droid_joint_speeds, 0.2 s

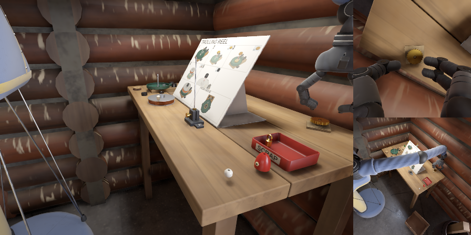R joints 99 25 -126 40 -74 30 -12, 1026 -464 899, 0 1 -100, -47 88 1, 48, tips 0 -36 158, 15 35 160, -15 34 160. Torso joints 667. Base. Camera 404 -792 1083, 36 86 -36, 92 -38 0

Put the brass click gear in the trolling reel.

[-0.02, 0.05, 0.05, 0.10, 0.04, -0.07, 0.06, 0.68, 0.000, 0.000, 0.000, 0.000, 0.000, 0.000, 0.000, 0.000, 0.000, -0.001, 0.000, 0.000, 0.00]
